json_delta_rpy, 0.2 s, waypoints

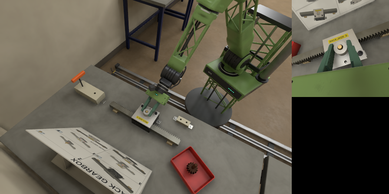R 863 48 74, 79 25 -56, 30 -95 -1, 35. Base. Camera 1104 368 763, -35 -48 -81, -84 55 4

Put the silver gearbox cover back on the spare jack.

{"arm": {"position": {"x": -0.2, "y": 0.1, "z": -5.4}, "rotation": {"roll": 0.1, "pitch": -0.2, "yaw": 0.0}, "grip": 0.24}, "base": {"forward": 0.0, "left": -0.1, "turn_left": 0.0}}
